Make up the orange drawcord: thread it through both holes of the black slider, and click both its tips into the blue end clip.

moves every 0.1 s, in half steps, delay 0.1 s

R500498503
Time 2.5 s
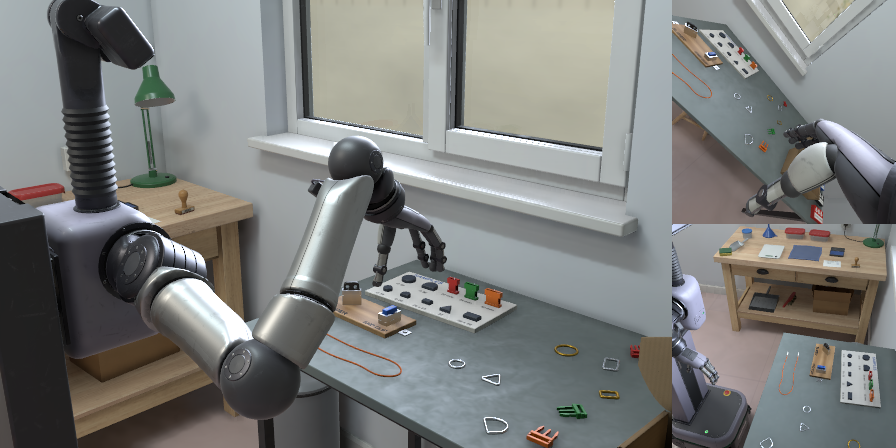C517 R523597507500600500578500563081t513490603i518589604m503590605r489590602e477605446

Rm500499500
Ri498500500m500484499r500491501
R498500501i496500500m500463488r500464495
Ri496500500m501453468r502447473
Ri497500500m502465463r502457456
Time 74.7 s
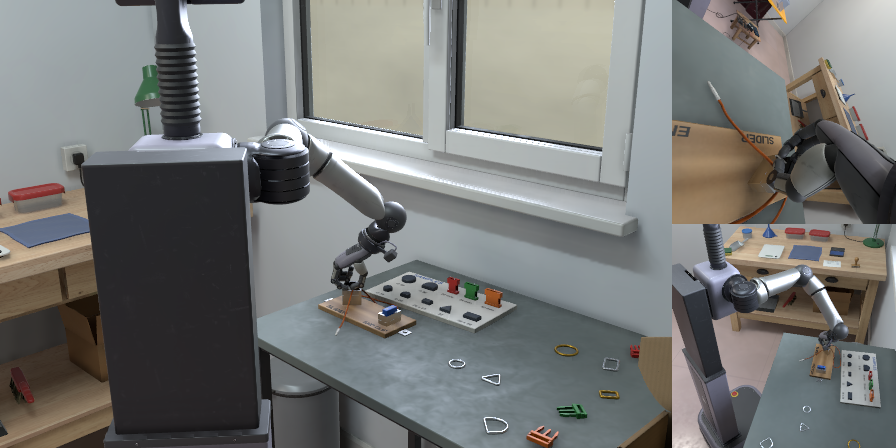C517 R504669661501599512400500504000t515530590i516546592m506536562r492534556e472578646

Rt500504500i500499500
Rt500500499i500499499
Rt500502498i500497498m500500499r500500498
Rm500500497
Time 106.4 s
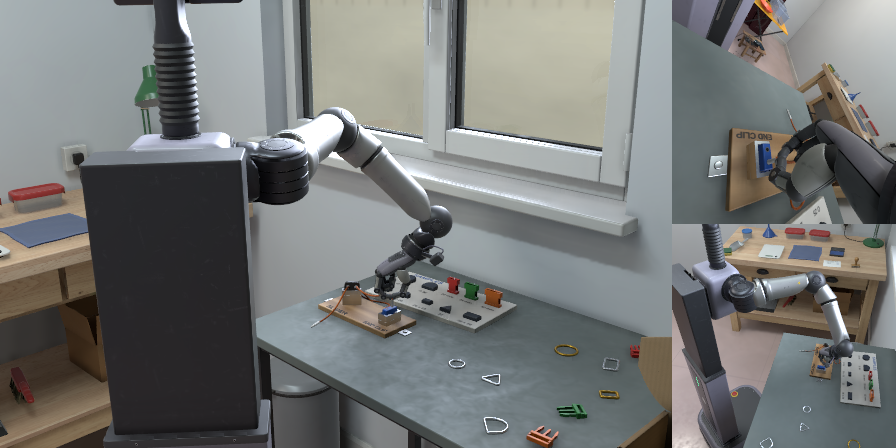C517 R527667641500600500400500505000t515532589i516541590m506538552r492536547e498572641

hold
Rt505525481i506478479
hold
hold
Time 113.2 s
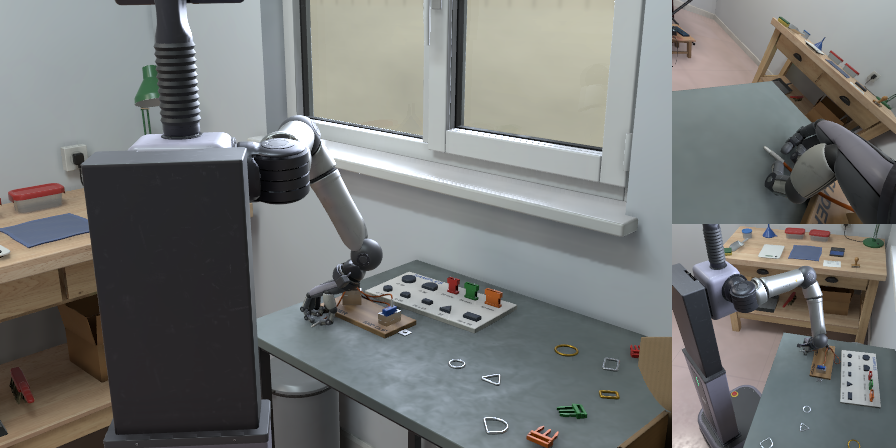C517 R486683644486597478416500555005t515527590i515552592m505537563r492534556e479576646

Ri501495500
Rt500498500i501495500
Rt499496501i500496501
Ri500496501
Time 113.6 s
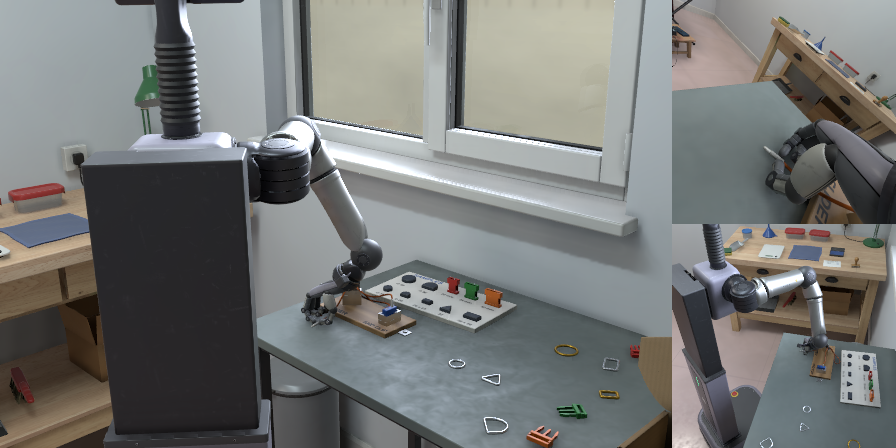C517 R485683644486597478416500555002t515527590i516546591m505537563r492534556e479576646

Rt500503499i500497498r500500499
Rt501515494i502488492m500500498r500500498
Rt503523486i505482484m500500497r500500497
Rt503523485i505481483
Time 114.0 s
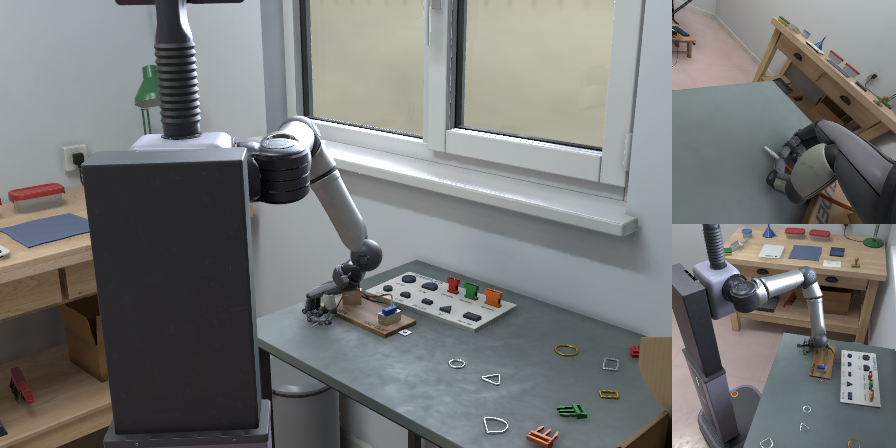C517 R486683644486597478416500555000t515530589i516543590m505537561r492534554e479576646

Rt504524484i505480482m500500497r500500498
Rr500500498
Ri505479482m500500497r500500498
Rt503524483i506478481r500500498
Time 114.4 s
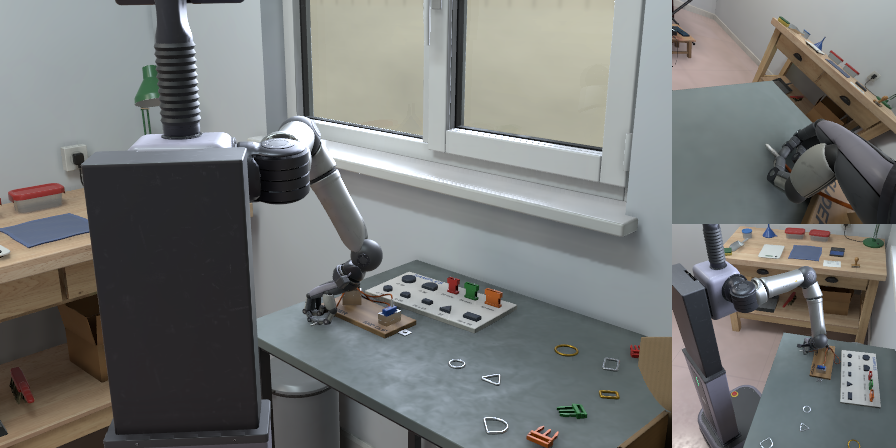C517 R486683644486597478416500555000t516531589i516543590m505537558r492534552e479576646

hold
Ri506478480m500500498r500500498
hold
Rt503525482i506478479m500500498r500501498
Rm500500498
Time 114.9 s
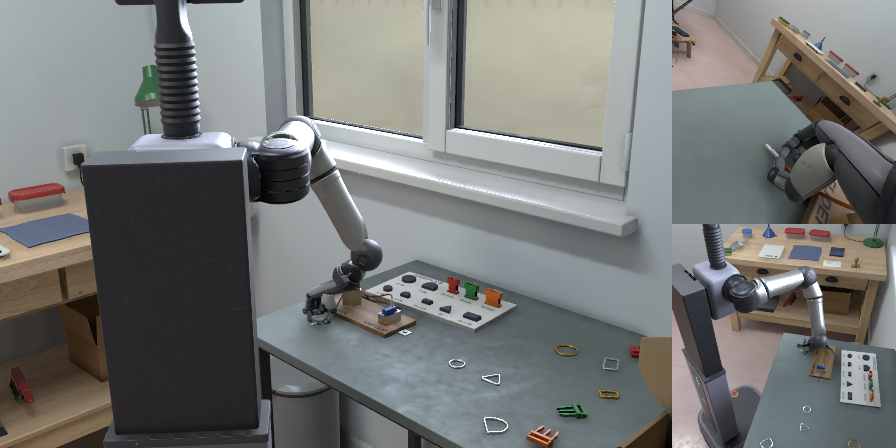C517 R485683644486597478416500555000t516531590i516542591m505537555r492534549e479576646

hold
hold
Rt503525481m500501499r500501499
hold
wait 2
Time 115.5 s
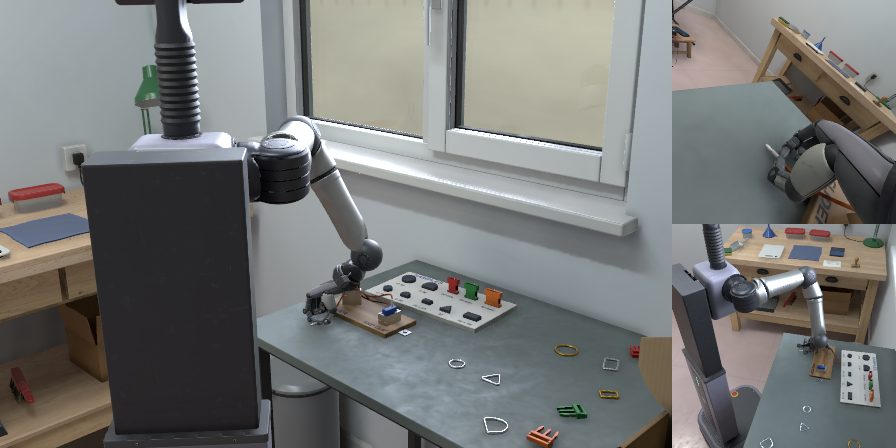C517 R485683644486597478416500555000t516532590i516542591m505538553r492535547e479576646

hold
hold
hold
hold
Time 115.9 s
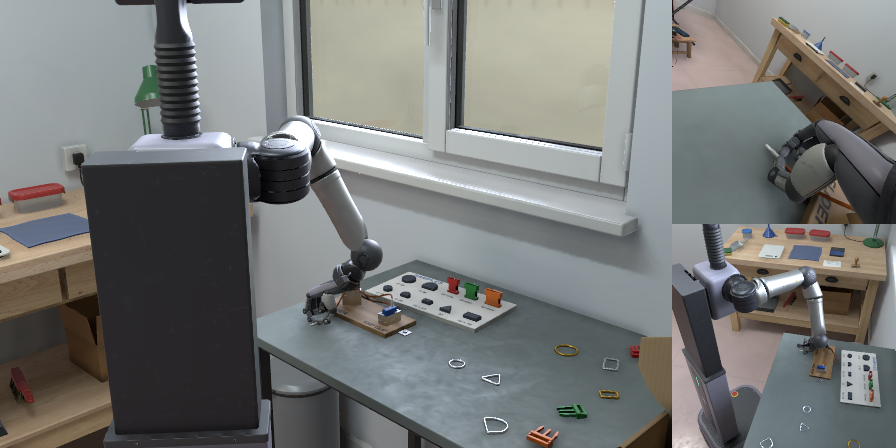C517 R485683644486597478416500555000t516532590i516542591m505538553r492536547e479576646

hold
hold
hold
hold
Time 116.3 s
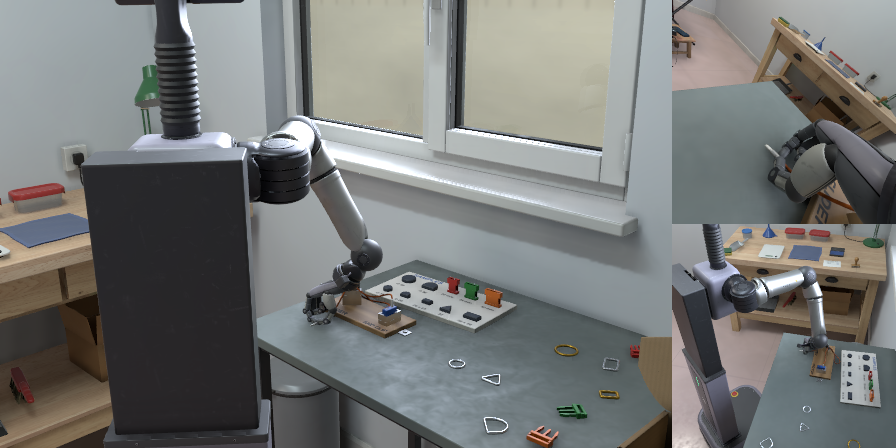C517 R485683644486597478416500555000t515532590i516542591m505538553r492536547e479576646

hold
hold
hold
hold
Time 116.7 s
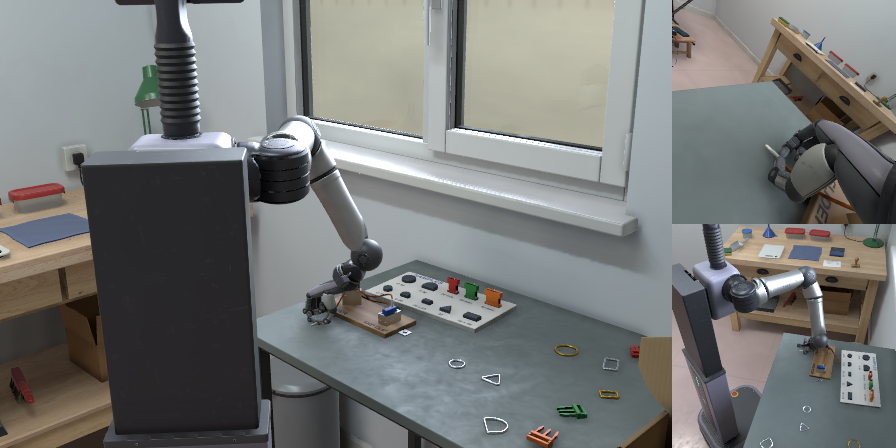C517 R485683644486597478416500555000t515532590i516543592m505538553r492536547e479576646

R499492498
R499480498503498498500
R503468498510496493500i507477477r500501500
R511458495520492486500t503522484i505479480r500501499
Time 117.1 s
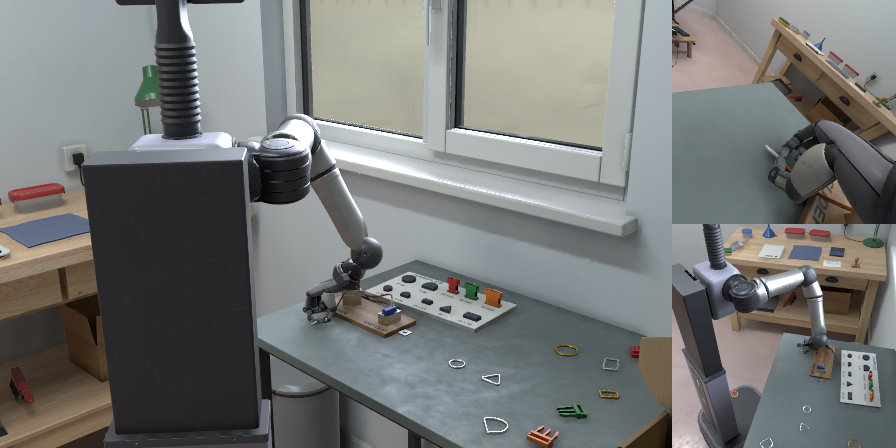C517 R486681644486597479416500554000t515532590i516543592m505538553r492536547e479575646

R520448491534486479500t503518488i505482484m500500498
R530440487548480474500t502514492i504485489r500501499
R536432485557478470500t501513493i503486490m500500499
R540430484563476468500m500500501
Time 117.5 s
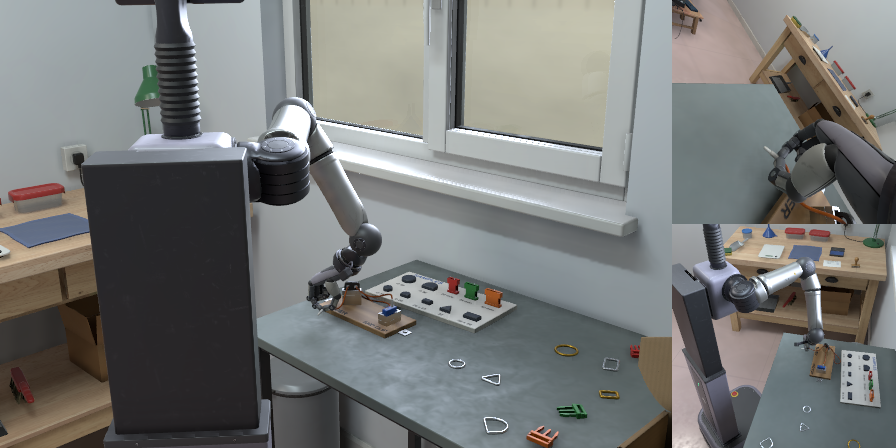C517 R490673644499600499412500547000t515531590i516543593m505538551r492537546e477567645

R543430482567474470500
R548436481570474471500
R555448481572474474500t502515491i503485488r500499501
R562460484572474477500t503518489i504483486
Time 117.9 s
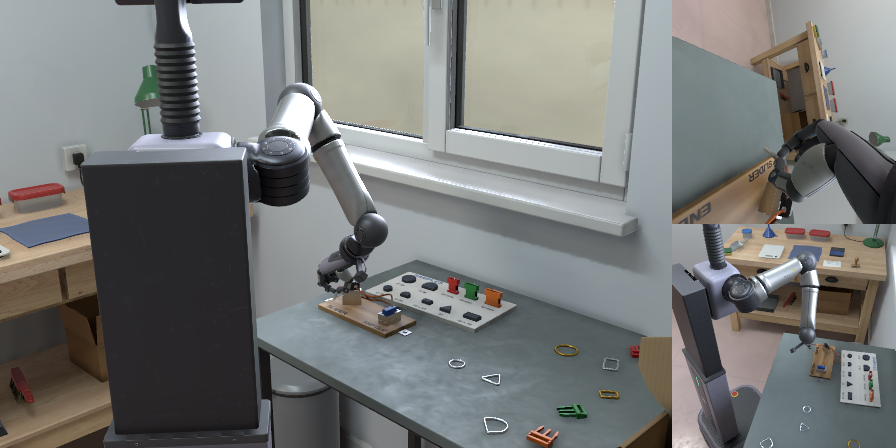C517 R498661642513591538406499534000t514531591i516543593m505538552r492537546e480559643

R571476482573474478500t502515491i503485488
R578488482572474481500t502514492i503486489e635554467
R582498482573476486500e663552437
R584504480572476488500e671542413
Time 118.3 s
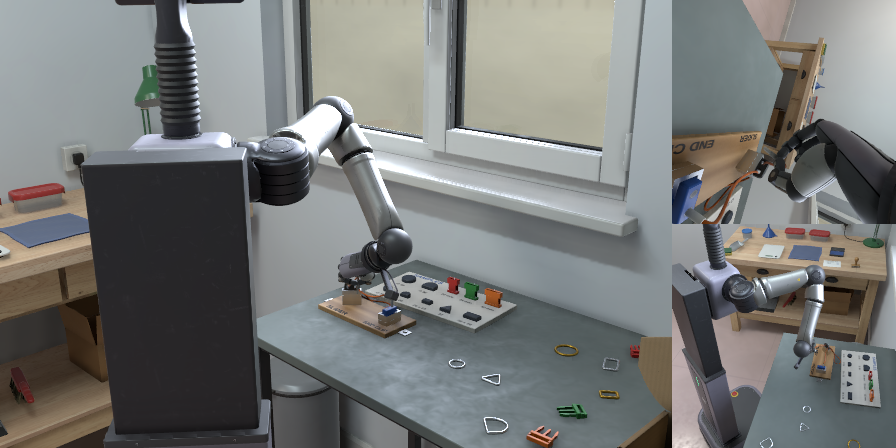C517 R510656641514565574402500519000t514531591i516543593m505538552r492536547e496566641

R573512483565480491500e646546405
R560520485551484493500e613546411
R538530491533490494500e581540424
R520536493517494496500e558528440
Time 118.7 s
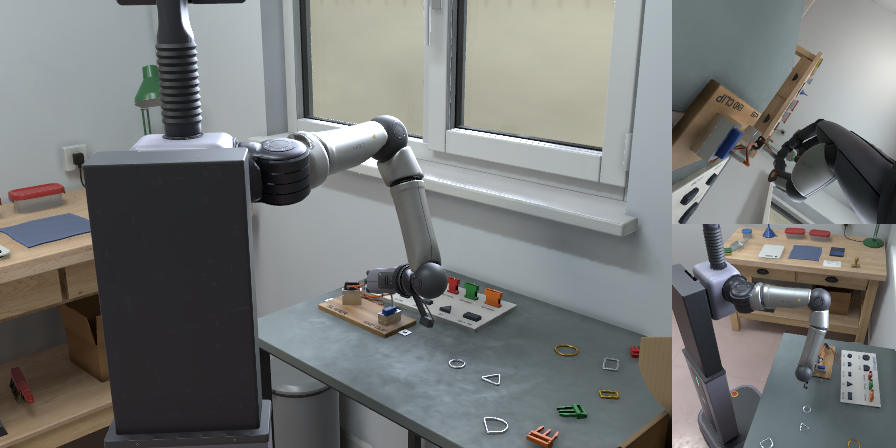C517 R522658639506534594400499507000t514531591i516543593m505538552r492536547e522574627

R506528498e534516462
Re516506481
hold
hold
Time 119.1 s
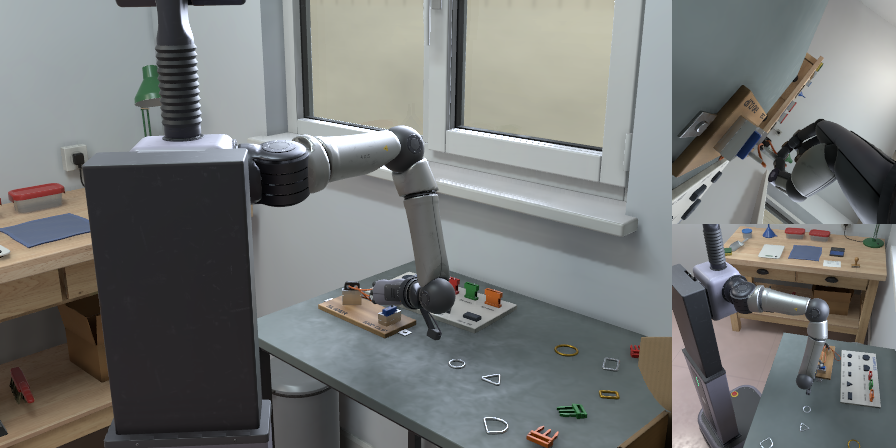C517 R524662638505530595400500505000t514531591i516543593m505538552r492536547e530577619

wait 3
R497506500
R497512500
R497516500
R498512501
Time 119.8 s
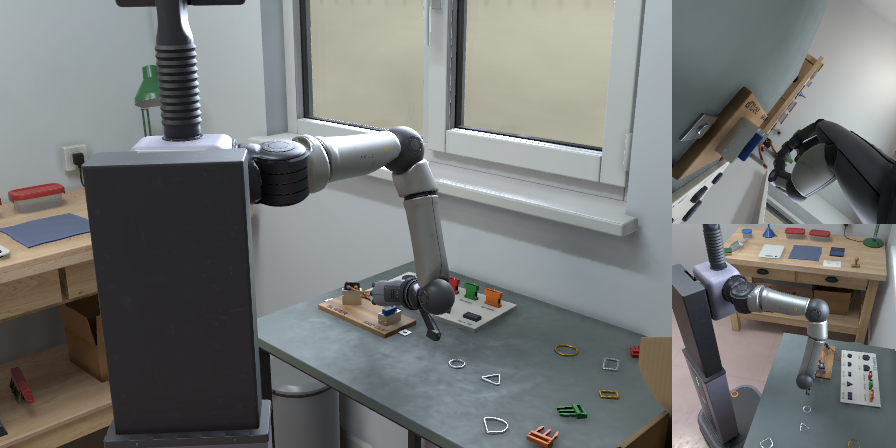C517 R524663638505530595400500505000t514531591i516543593m505538552r492536547e530578618

R497510500
R498508501
hold
hold
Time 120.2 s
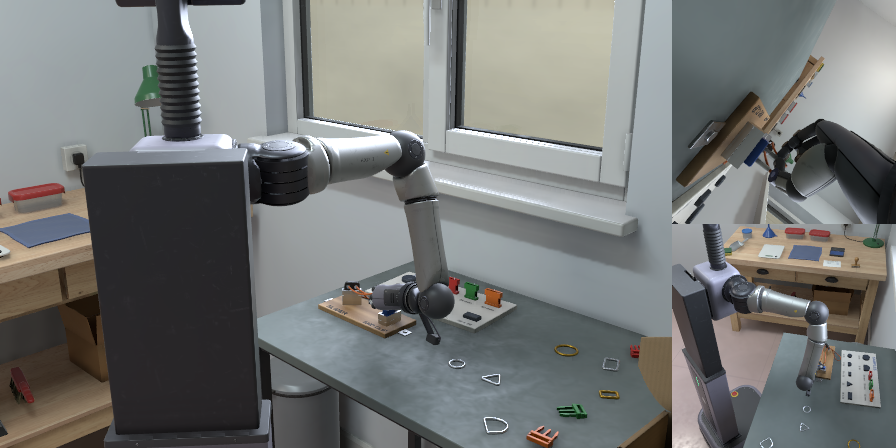C517 R524665639505530595400500505000t514531591i516543593m505538552r492536547e530580618

Rt503515491
Rt503518489i504483486
R499500498t504520486i505481483
Rt504522484i505479481
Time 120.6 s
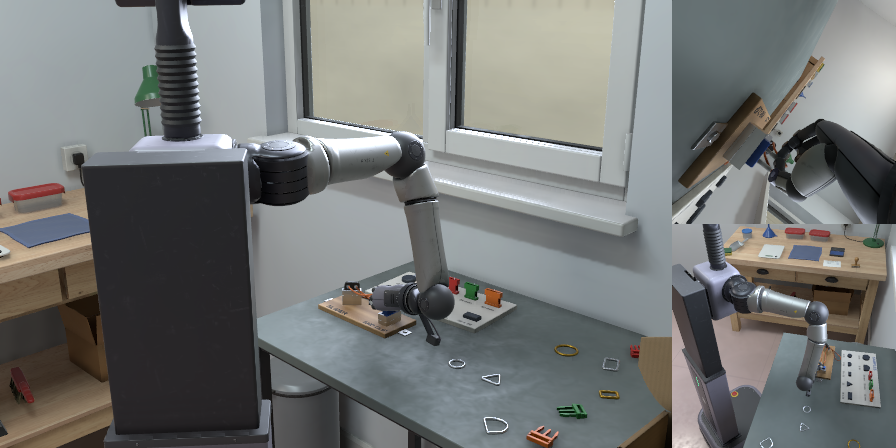C517 R524665639505530595400500505000t514531591i516543593m505538552r492536547e530580618

Rt505524481i506478478
Rt505526479i506476475
R498500497
R498502497
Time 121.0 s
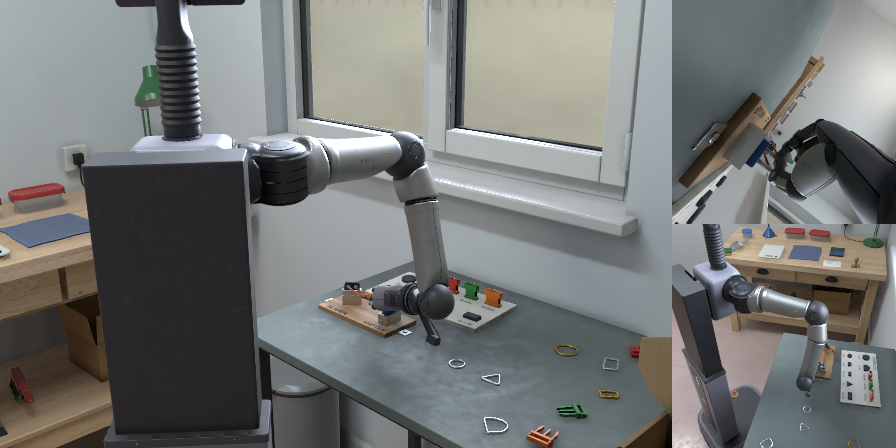C517 R524665639505530595400500505000t514532591i516543593m505538552r492536547e530580618

R498504497
R498506497
R498508497
R498508497
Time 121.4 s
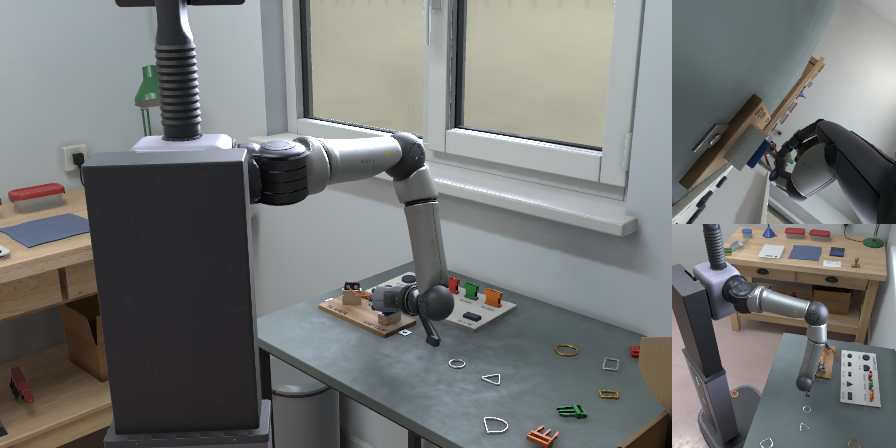C517 R524666638505529595400500505000t514532591i516543593m505538552r492536547e530581618

R499510498
R499510498
R499510498
R499510498
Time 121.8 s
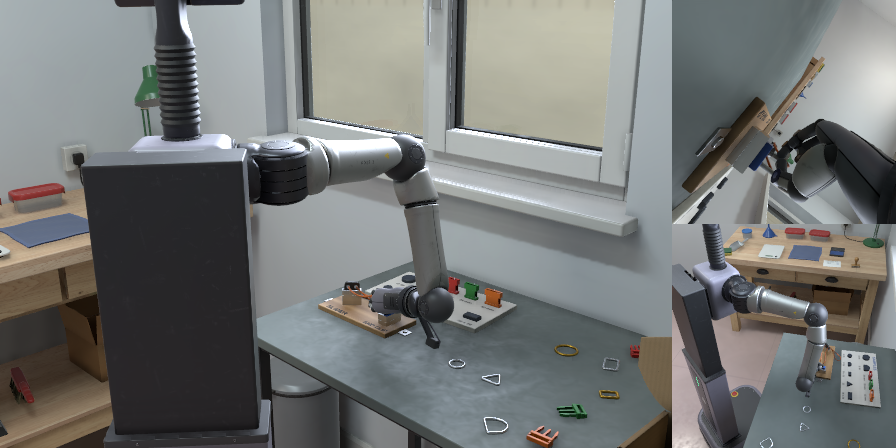C517 R524667638505529595400500505000t512533591i516543593m505538552r492536547e531582617

hold
hold
R500502497
hold
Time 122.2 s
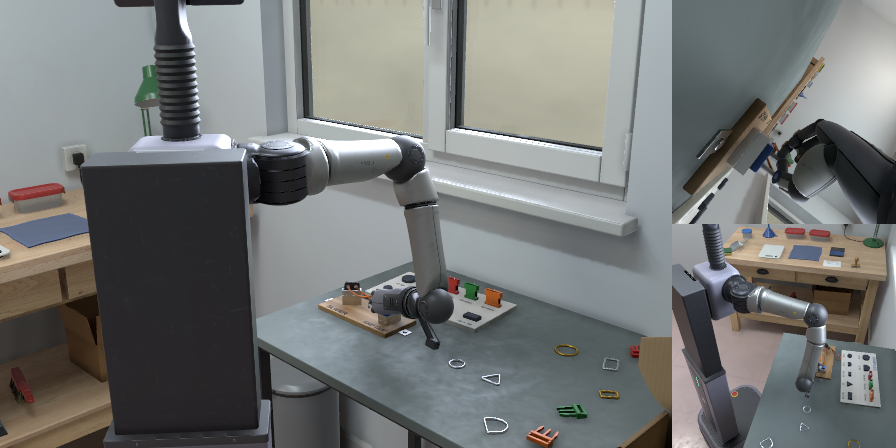C517 R524667638505529596400500505000t511533591i516543593m505538552r492536547e531582617

hold
hold
Rt507520486i505480482
Rt502508496i501492495
Rt500499500i500501500
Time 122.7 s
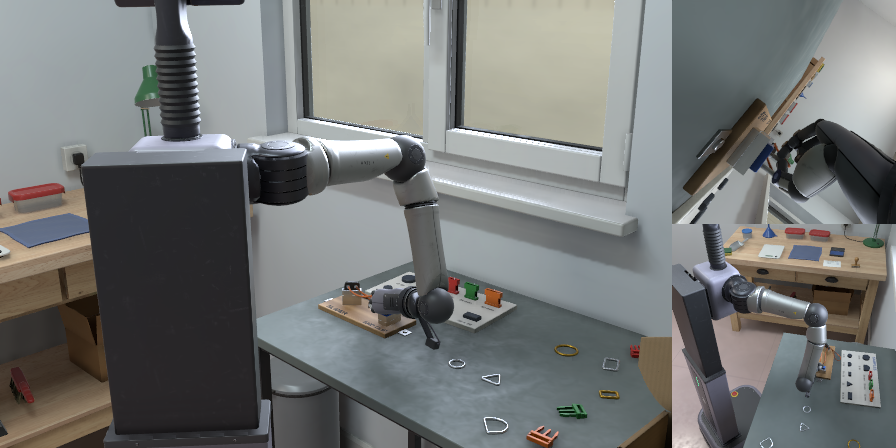C517 R524667638505530595400500505000t511533591i516543593m505538552r492536547e531582617

R500502500t500498500i499502500
Rt500496500i497503500
R497498502500500500500t501495500i499504500
Rt502491500i499510499m500499504r500499504
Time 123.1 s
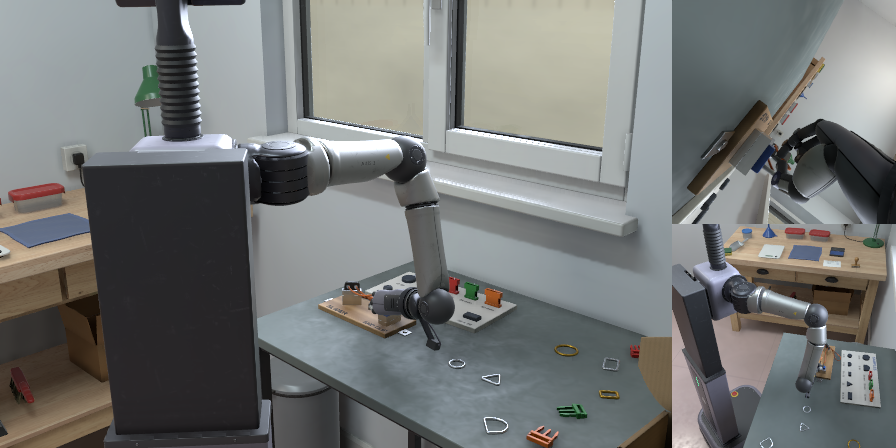C517 R524667638505530595400500505000t510531591i516546593m505538552r492536547e531582617

R497498500t503494500m500499505r500498505
Rt503497500m500500505r500498506
Ri499502499m500500505r500499504
Rm500500505r500500503
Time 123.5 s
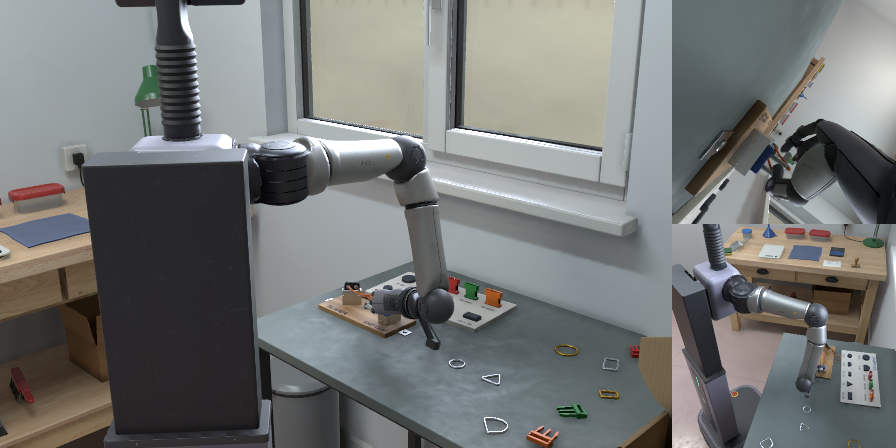C517 R524667638505530595400500505010t513523591i515555592m505537557r492534552e531582617

Rm500499504r500500502
Rm500500502
Rm500500501
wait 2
R498496501490500500500t500498500i500501500
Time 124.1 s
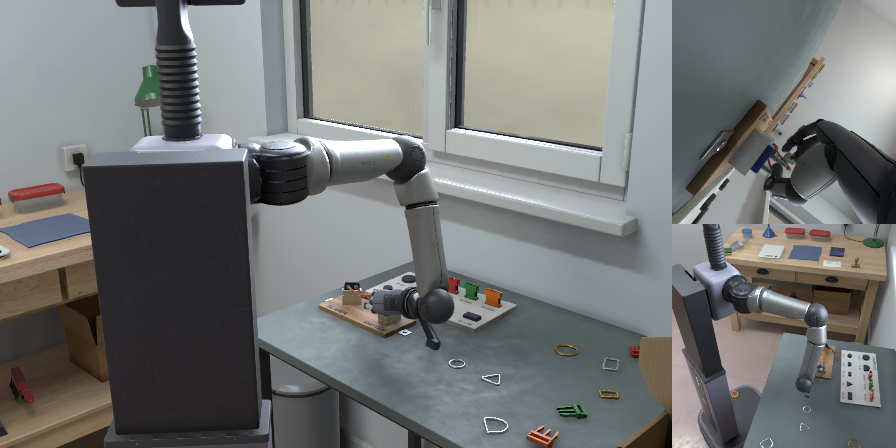C517 R524667638505530595400500505010t514524591i514556592m505537562r492534555e531582617

R498494501478500500500
R498490504458500503500
R498488504442500504500
R499486506427500504500
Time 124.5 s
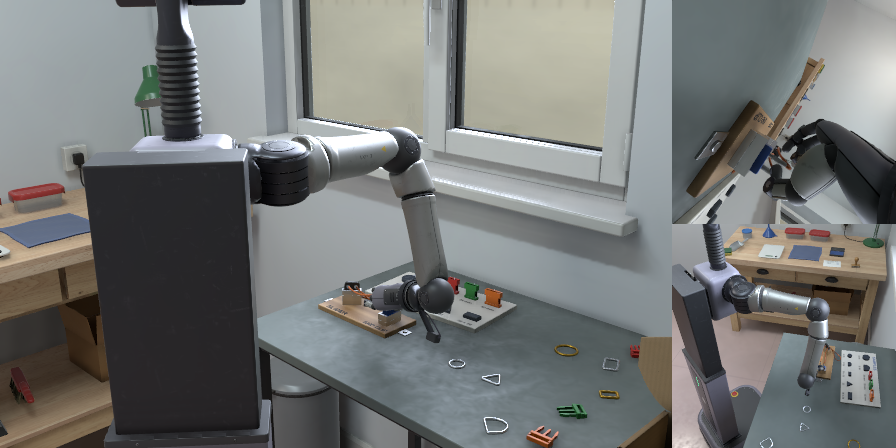C517 R524667638504544590400500505012t514522591i514556592m505537562r492534555e528578620

R499484506417500504500
R502482506412500503500
R502482506411500501500
R500488507412502503500
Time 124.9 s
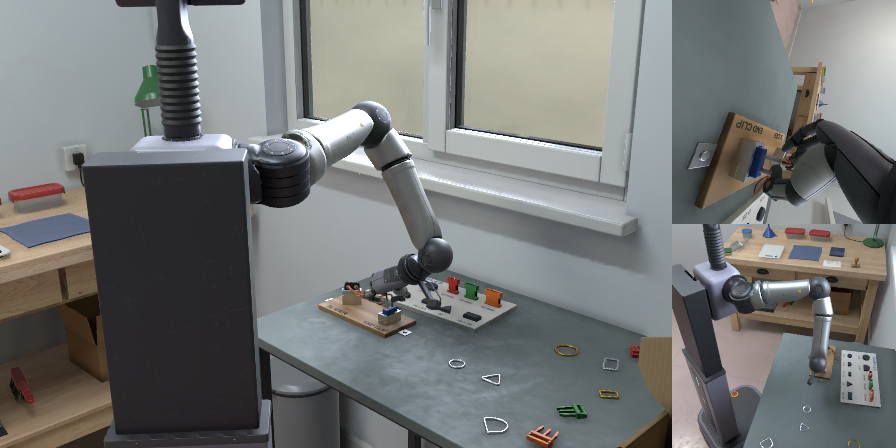C517 R524666638502581559400499504012t514522591i514556592m505537562r492534555e515568632

R500492507415502503500
R499498506422502503500
R499498506433500503500
R497500502455500502500
